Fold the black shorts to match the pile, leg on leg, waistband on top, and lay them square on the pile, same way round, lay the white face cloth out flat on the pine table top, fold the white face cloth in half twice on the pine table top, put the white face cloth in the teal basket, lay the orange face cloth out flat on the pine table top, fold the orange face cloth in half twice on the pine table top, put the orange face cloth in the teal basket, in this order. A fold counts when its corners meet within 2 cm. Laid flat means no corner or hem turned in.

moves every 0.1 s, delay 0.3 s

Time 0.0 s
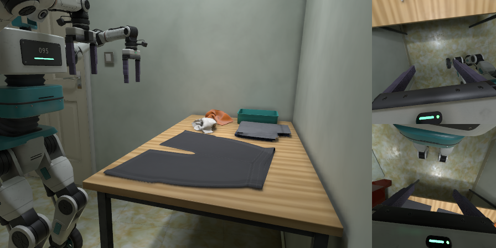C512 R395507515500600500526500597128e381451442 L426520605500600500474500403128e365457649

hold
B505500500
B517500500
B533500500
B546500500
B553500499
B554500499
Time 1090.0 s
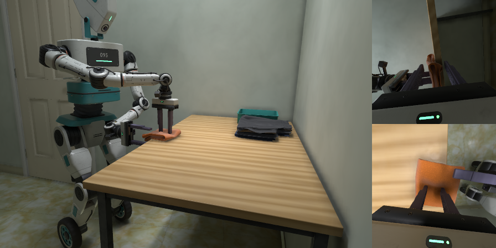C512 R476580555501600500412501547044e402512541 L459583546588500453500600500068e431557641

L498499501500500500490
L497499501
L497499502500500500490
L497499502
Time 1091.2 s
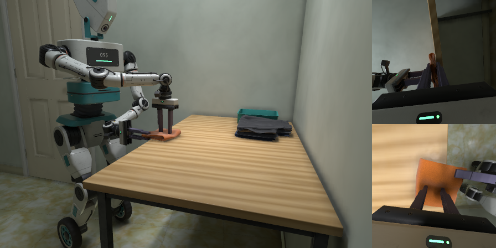C512 R476580555501600500412501547044e402512541 L457582548588500452500600500017e430558643

hold
L499500498
L498500496
L497500494
L497500494
L497500495
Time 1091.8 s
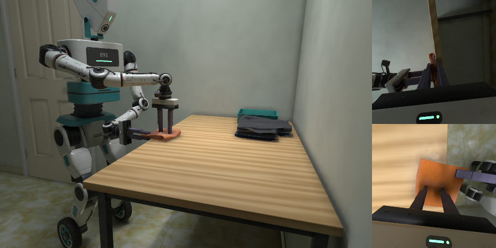C512 R476580555501600500412501547044e402512541 L456582547588500453500600500017e430558642

R500502500 L497500494
L496500494
L496501494
L496501494
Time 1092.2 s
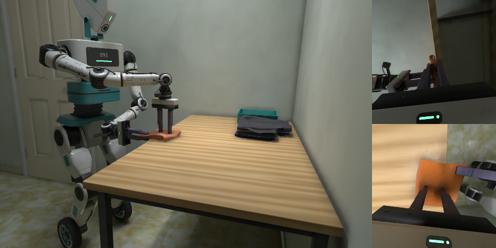C512 R476580555500600500412501547044e402512541 L455582545588500453500600500017e428557640

L496500494
L496500493
L496500493
L495500493
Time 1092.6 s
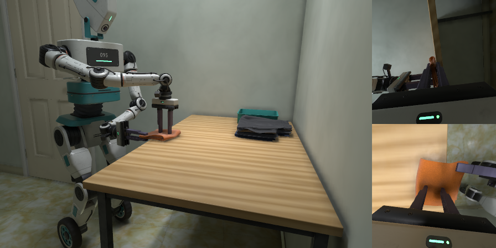C512 R476580555500600499412500547044e402512541 L454582543588500453500600500017e427557638

L495500493
L495500493
L496500493
L496500493
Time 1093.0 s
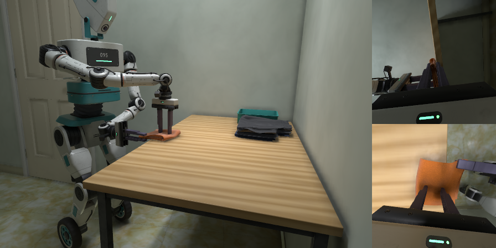C512 R476580555500600499412500547044e402512541 L453582541588500453500600500017e425557636

L496500494
hold
hold
hold
